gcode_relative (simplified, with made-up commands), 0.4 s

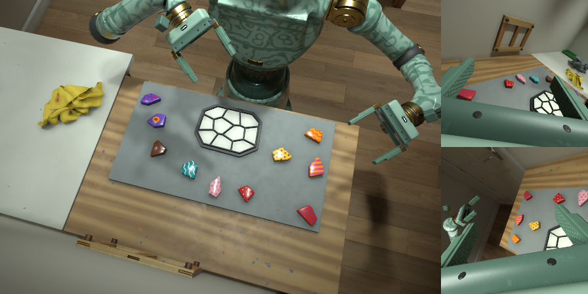R 427 -69 410, 53 72 -45, 51 -69 -51, 110. L 472 362 291, 70 -71 -10, -69 -70 17, 110. Base. Camera 849 97 1097, -30 -12 -95, -28 96 -3

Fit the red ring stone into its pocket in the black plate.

T1 G91 G1 X-10.4 Y-73.5 Z-71.3 A-12.6 B19.0 C-20.6 S110.0
T2 G91 G1 X57.1 Y-61.8 Z-31.4 A0.0 B9.1 C-6.3 S110.0
